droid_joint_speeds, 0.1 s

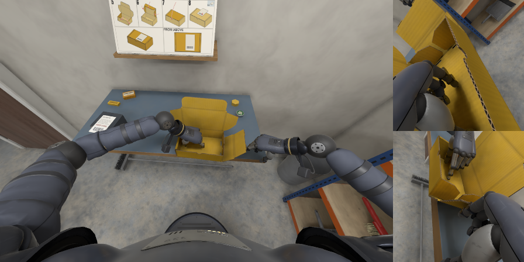R joints -9 66 -7 123 91 -48 -39, 398 -244 915, 11 19 -98, 49 84 22, 49, tips 15 4 125, 15 93 127, 6 43 74, -10 40 66, -22 39 60. L joints 56 33 -75 100 76 -54 -40, 474 12 867, 17 -2 -98, 9 100 -1, 49, tips 13 -3 124, 15 -91 126, 6 -44 73, -10 -40 65, -22 -39 59. Torso joints 728. Base. Head 0 52. Camera 123 -1 1433, 62 0 -79, 0 -100 0

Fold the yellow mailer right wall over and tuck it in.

[0.42, -0.27, -0.20, -0.08, 0.16, -0.16, -0.21, 0.59, -0.001, 0.021, 0.001, 0.001, -0.020, -0.001, 0.000, 0.000, 0.000, 0.000, 0.000, 0.000, 0.000, 0.000, 0.000, 0.00, 0.00, 0.00, 0.00, 0.00, 0.00, 0.00, 0.46, 0.000, 0.000, 0.000, 0.000, 0.000, 0.000, 0.000, 0.000, 0.000, 0.000, 0.000, 0.000, 0.000, 0.000, 0.000, 0.000, 0.000, 0.000, 0.00, 0.00, 0.00]
